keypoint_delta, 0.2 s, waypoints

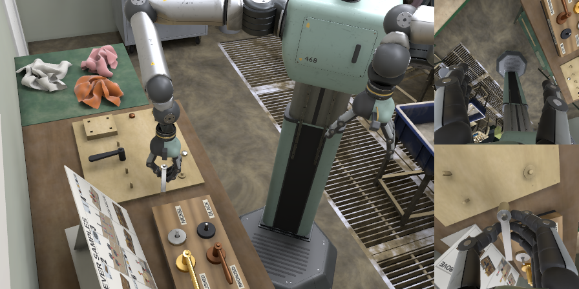R -98 1046 988, -3 100 -8, 100 4 4, 9, tips 0 -16 144, 23 15 146, 0 11 146, -23 12 146. L 401 732 829, 0 100 0, -95 0 31, 126, tips 0 76 145, 23 -74 147, 0 -74 147, -23 -74 147. Base. Camera 1160, 4 68 73, 100 -6 0

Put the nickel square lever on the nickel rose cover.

R511491465513499494484500518t500520490i500488495m500489495r500487494 L501500500499500500499500500 B500500500
